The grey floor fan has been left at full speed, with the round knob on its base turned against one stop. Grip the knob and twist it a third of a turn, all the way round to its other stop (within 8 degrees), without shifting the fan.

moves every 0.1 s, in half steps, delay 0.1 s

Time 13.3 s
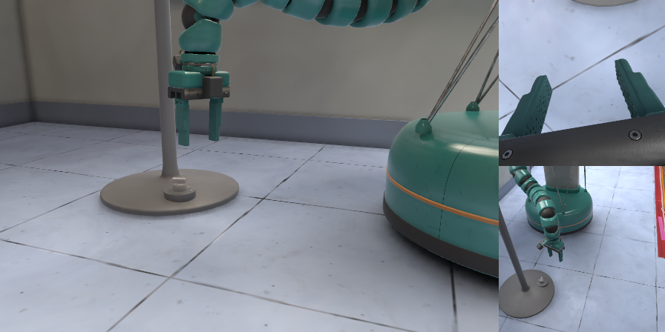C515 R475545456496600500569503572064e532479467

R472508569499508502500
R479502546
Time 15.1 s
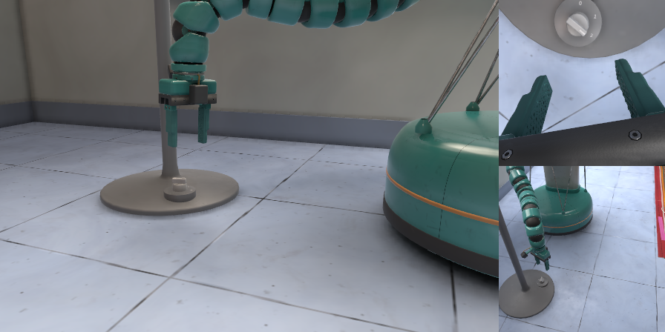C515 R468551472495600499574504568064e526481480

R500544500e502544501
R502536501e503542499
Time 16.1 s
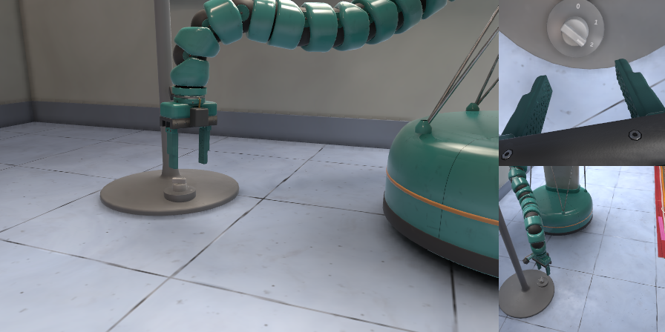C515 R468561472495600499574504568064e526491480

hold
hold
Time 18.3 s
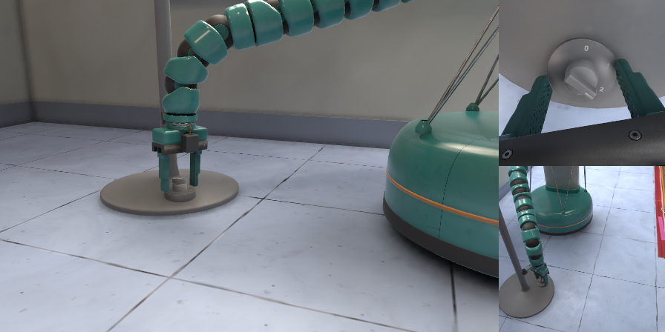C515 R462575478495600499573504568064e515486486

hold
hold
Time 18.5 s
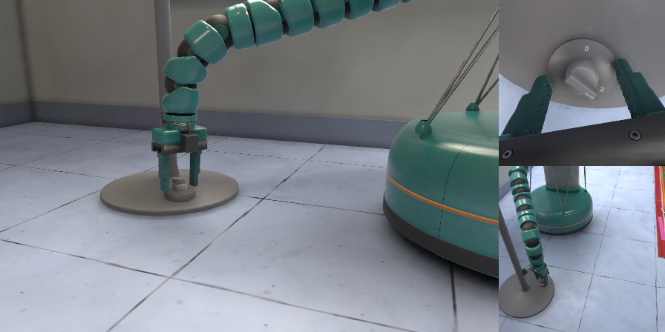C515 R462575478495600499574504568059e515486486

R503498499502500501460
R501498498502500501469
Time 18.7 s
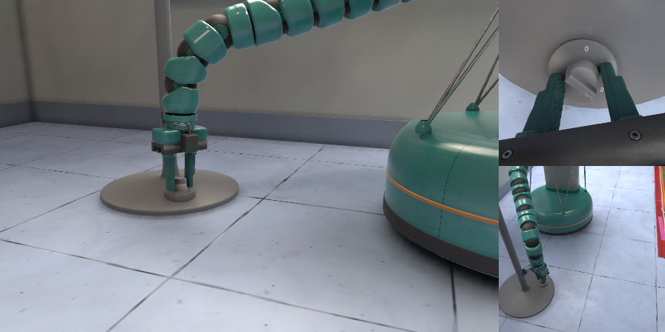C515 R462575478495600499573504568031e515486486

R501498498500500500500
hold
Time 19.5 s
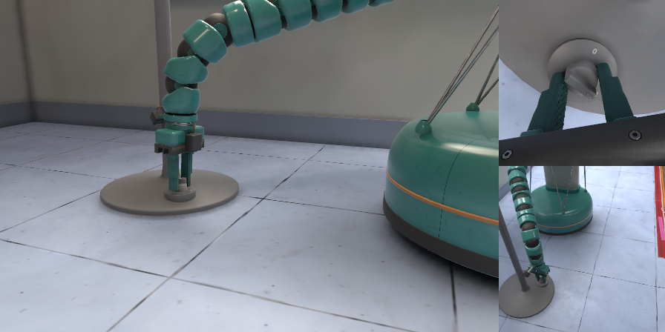C515 R462575478495600499534502594031e513483486

R501498498506394500500
R501498498506394500500
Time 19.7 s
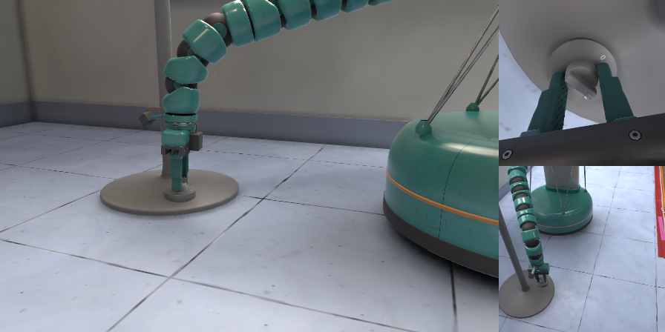C515 R462575478495600499496501600031e513483486

R503498499506392500500
R503498499508392502500
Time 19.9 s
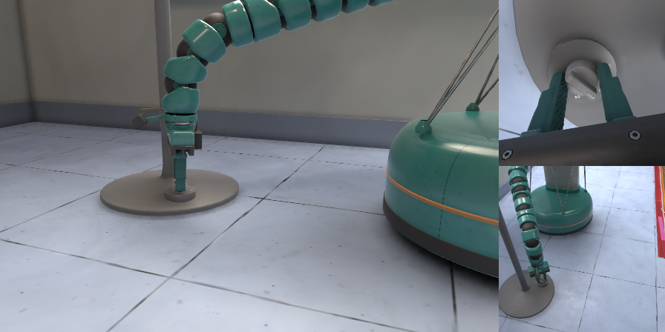C515 R462575478495600499467499594031e513483486

R503500499506400502500
R502500501506410500500
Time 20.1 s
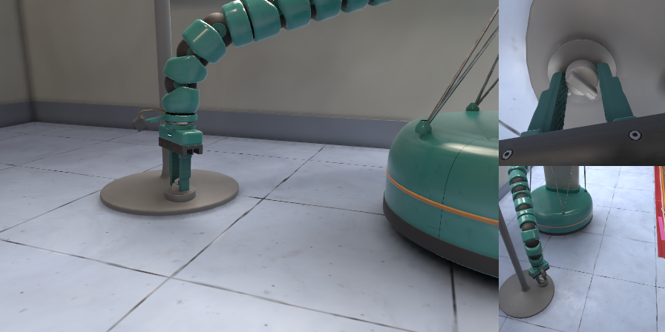C515 R462575478494600499433497574031e513482486

R501500498506430500500
R501500498504452501500
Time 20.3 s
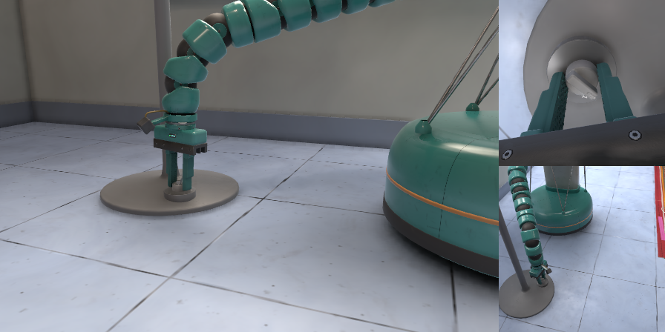C515 R462575478495600499412496547031e513483486

R501500498502472501500
R500500500502488501500
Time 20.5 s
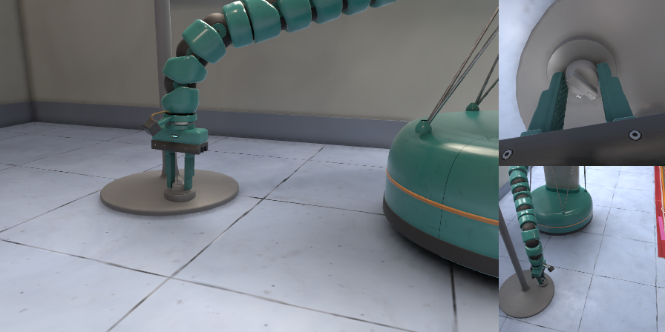C515 R462575478495600499404496527031e513484485

hold
hold
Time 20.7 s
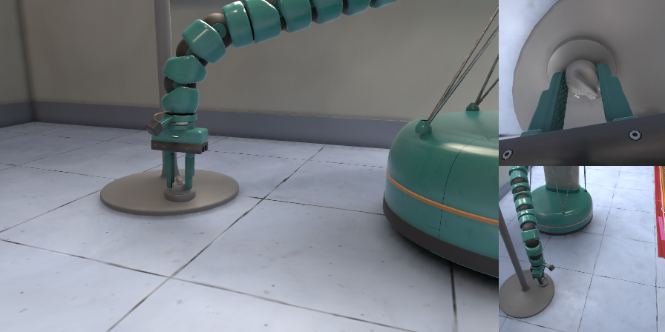C515 R462575478495600499403496524031e513484485

R502500501499502502533
hold
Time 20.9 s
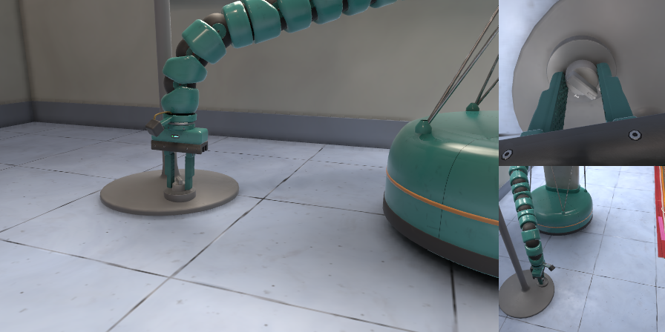C515 R462575478495600499403496524031e513484486

hold
hold
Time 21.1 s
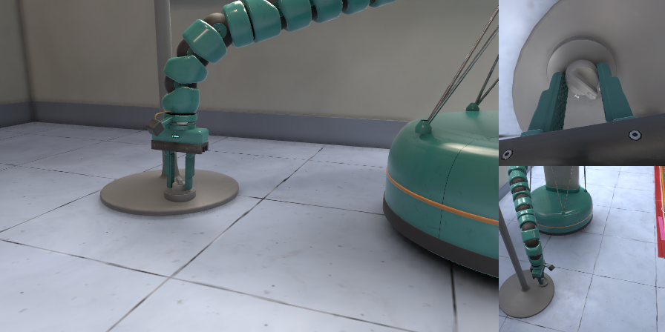C515 R462575478495600499403495525031e513483486

hold
R499496502502500501500
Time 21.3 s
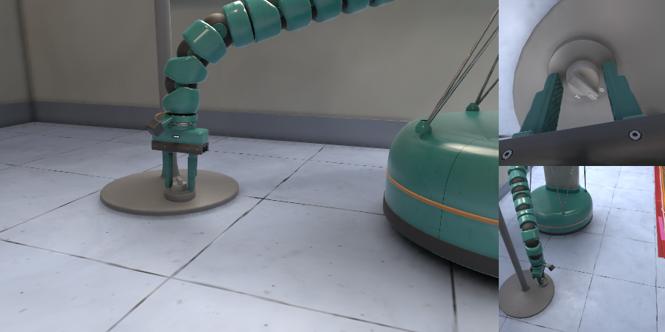C515 R462575477495600499403495525052e514483486

hold
R501482498500500500500
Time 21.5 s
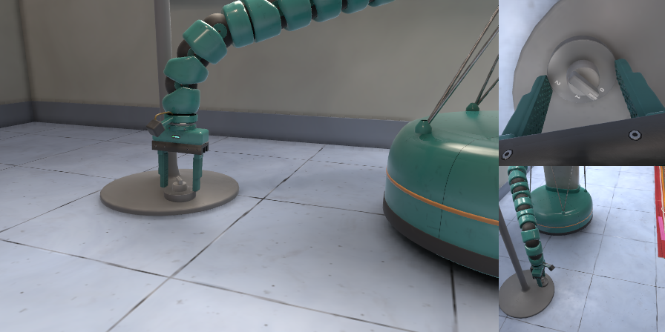C515 R462575478495600499403495525064e513483486

R503458497
R506434494e491418514
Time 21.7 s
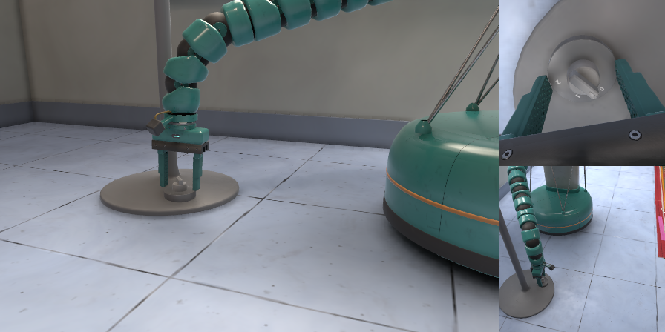C515 R462573477495600499403495525064e512477487

R514424490e498416512
R522420484e508418507
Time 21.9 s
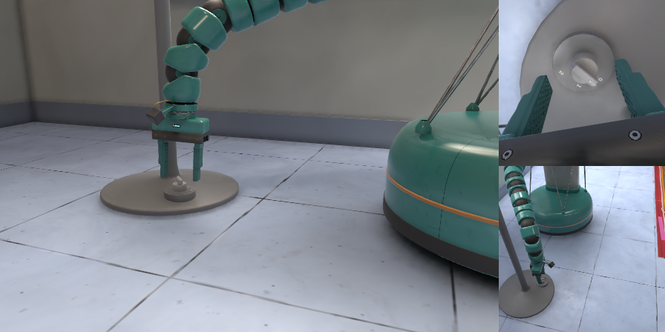C515 R464565477494600500403495525064e512467488

R528416471
R537416461
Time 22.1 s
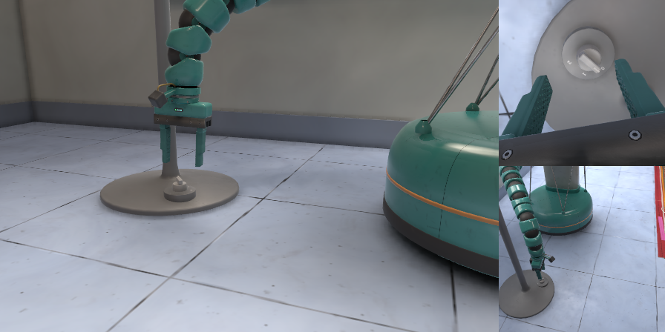C515 R465559475494600500403495525064e512462488

R537436461
R530462470
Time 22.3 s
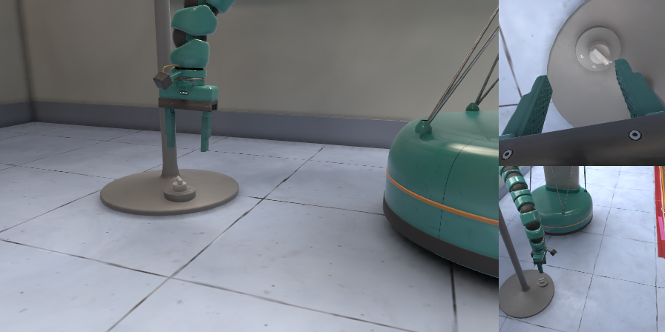C515 R470548471494600500403494525064e517449485

R517482478
hold
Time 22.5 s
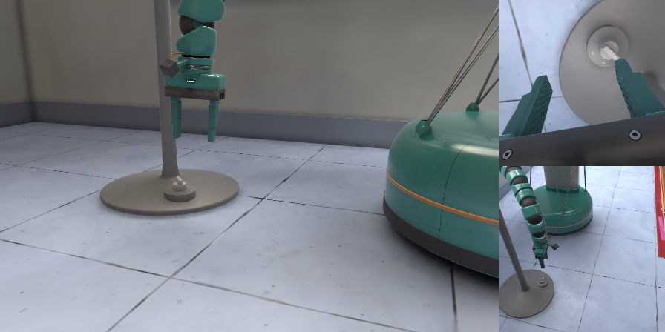C515 R473545468494600500403495525064e519447484

hold
hold
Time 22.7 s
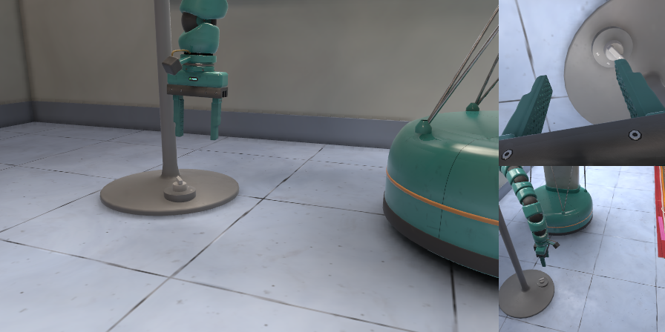C515 R473545468495600500403495525064e519447484

hold
hold
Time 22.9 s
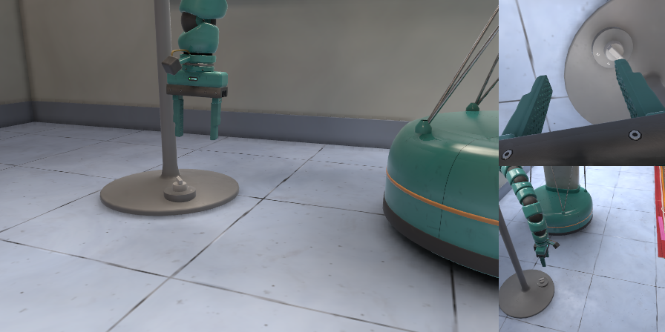C515 R473545468495600499403495525064e518447484

R498496499
hold
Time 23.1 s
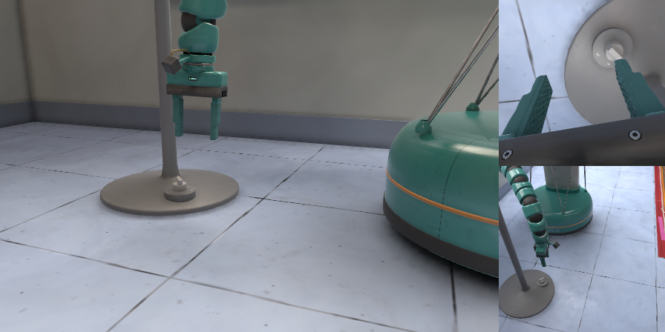C515 R473545468495600499403495525064e518447484

hold
hold
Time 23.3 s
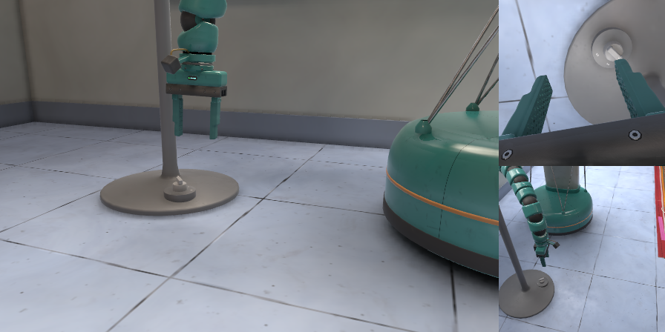C515 R473545468495600499403495525064e518447484

hold
hold
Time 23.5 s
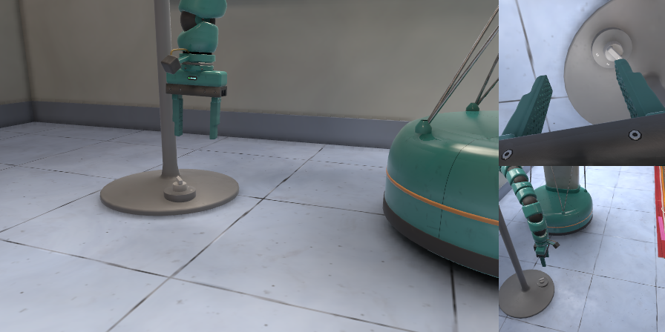C515 R473545468495600499403495525064e518447484

hold
hold
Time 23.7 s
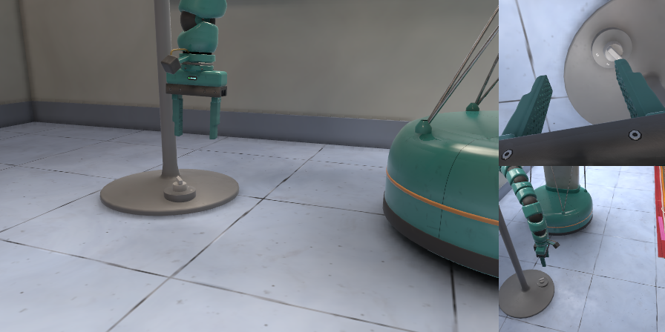C515 R473545468495600499403495525064e518447484

hold
hold
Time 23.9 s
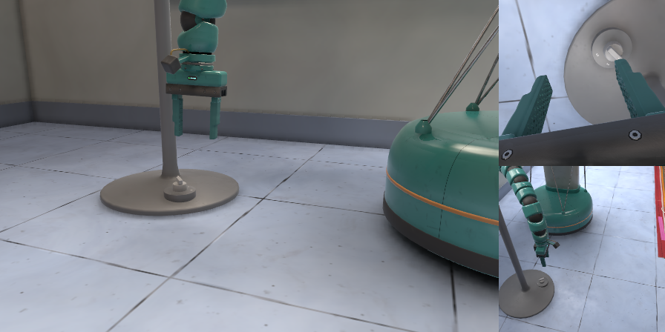C515 R473545468495600499403495525064e518447484

hold
hold
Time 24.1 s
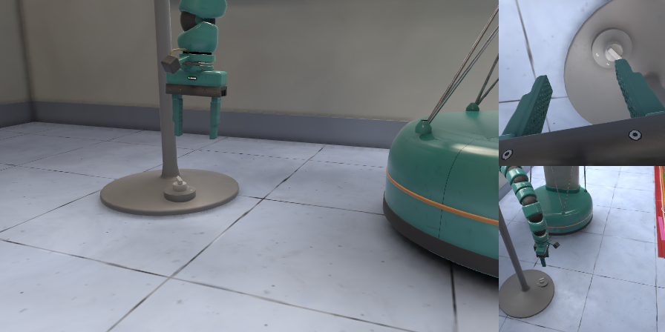C515 R473545468495600499403495525064e518447484

hold
hold
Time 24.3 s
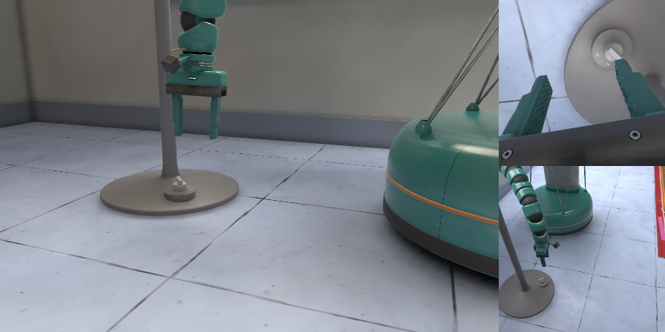C515 R473545468495600499403495525064e518447484

hold
hold
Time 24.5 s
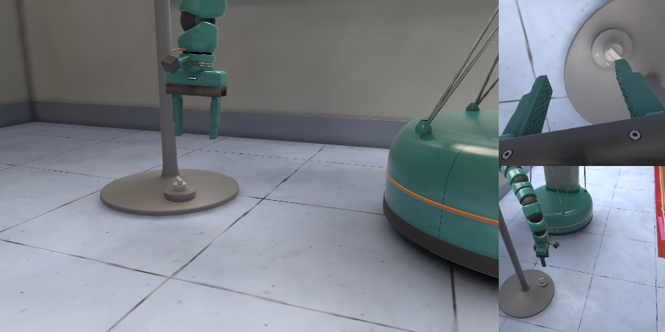C515 R473545468495600499403495525064e518447484

hold
hold
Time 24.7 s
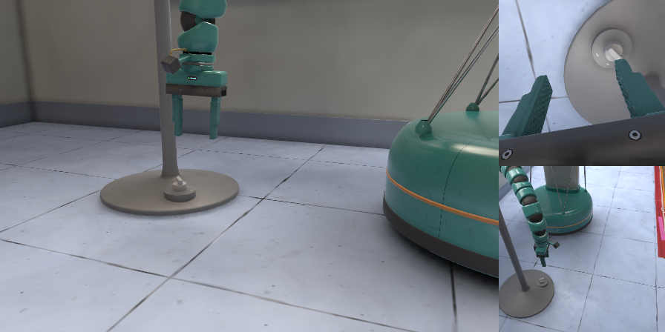C515 R473545468495600499403495525064e518447484

done
